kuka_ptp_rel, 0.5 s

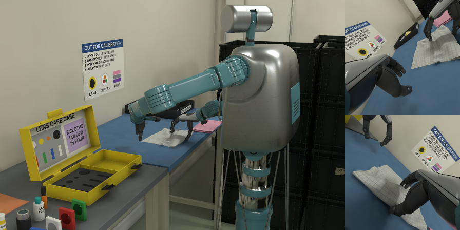R joints 31 23 -76 119 -26 -87 74, 404 -33 850, 35 2 -94, 93 7 35, 68, tips 15 5 124, 21 88 126, 4 88 125. L joints 74 56 -93 100 91 -20 -21, 511 174 887, 15 -21 -97, -57 78 -26, 40, tips 14 -20 124, 21 -74 125, 4 -75 125. Torso joints 325. Base. Camera -439 1684 1462, 44 -86 -26, -89 -46 1

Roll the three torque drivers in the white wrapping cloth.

R: PTP_REL {A1 2.09, A2 -0.95, A3 3.07, A4 -0.86, A5 10.37, A6 -1.78, A7 -2.77}
R: GRIP(66.2)
R: SET_thumb({thumb_x -0.1, thumb_y 3.6, thumb_z 0.0})
R: SET_index({index_x 0.0, index_y -1.6, index_z 0.1})
R: SET_middle({middle_x 0.0, middle_y -1.6, middle_z 0.1})
L: GRIP(39.9)
